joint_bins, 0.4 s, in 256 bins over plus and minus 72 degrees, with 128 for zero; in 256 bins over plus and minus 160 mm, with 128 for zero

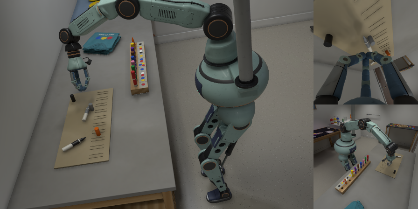R joints 12 62 51 30 72 -144, 641 -28 895, -3 48 -88, -49 76 43, 0, tips 0 -8 147, 8 4 147, -7 4 147. Torso joints 300. Base. Camera 226 1161 1720, 4 -77 -64, -99 5 -13

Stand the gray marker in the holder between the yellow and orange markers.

120 125 136 118 114 141 61 128 112 128 141 135 129 113 136 128 128 128 128 128
